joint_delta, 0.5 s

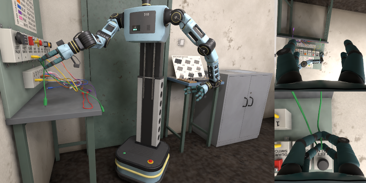R joints 52 -4 -36 42 -34 -73 -8, 714 -213 1049, 62 -61 -49, 71 71 1, 0, tips 18 -1 130, 19 8 130, -19 9 131, -19 -1 131. L joints -14 50 -117 43 66 98 -97, 3 366 813, 64 -67 -39, 68 72 -12, 112, tips 19 66 131, 19 -66 131, -19 -66 131, -19 66 131. Torso joints 851. Base. Camera 1189 480 1101, -88 -41 -24, -43 90 2

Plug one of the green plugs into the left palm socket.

R500500500500500500500501t500523484i500463473m500462472r500536469 Lt500500500r500500500 B500500500
